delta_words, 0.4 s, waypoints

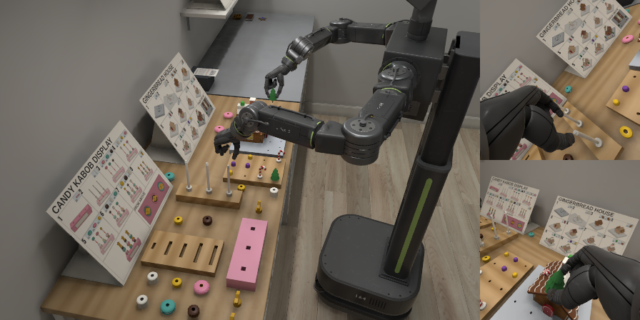R 117 759 1371, -6 88 -47, -99 -1 11, 9, tips 13 24 104, 13 55 105, 5 38 53, -8 35 47, -18 35 43. L -46 768 1011, 0 100 0, 89 0 -45, 17, tips 13 -18 105, 13 -61 105, 5 -36 62, -8 -34 56, -18 -33 50. Base. Camera 969, -1 62 79, 100 1 0

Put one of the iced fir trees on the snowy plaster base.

R right 20 down 86 away 87 cw 5 close 9t502516495i502485495m500500500r500499500l500500500 L right 0 close 1t500500500i500500500m500500500r500500500l500500500 B500500500
